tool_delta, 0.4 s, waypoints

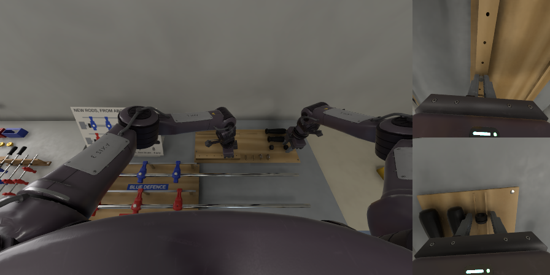R 453 697 400, 0 100 0, 1 0 -100, 42. L 120 676 343, 19 98 0, 0 0 100, 10. Base. Head 0 56. Camera 714, 0 83 56, 100 0 0

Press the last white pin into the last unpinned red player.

R500500500500500500477 L500500498500500500490 B500500500 E500500
